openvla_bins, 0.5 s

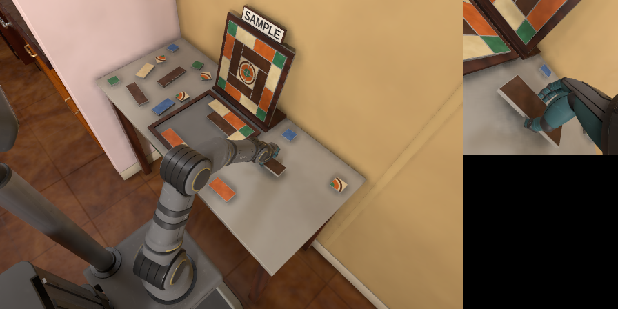R 131 19 1096, 0 55 83, 68 -61 41, 43, tips 13 11 105, 18 67 105, 3 67 105. Base. Camera 960, 1 -56 -83

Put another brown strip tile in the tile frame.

90 113 134 129 90 66 89 128 128 128 128 128 128 128 128 128 128 128 128
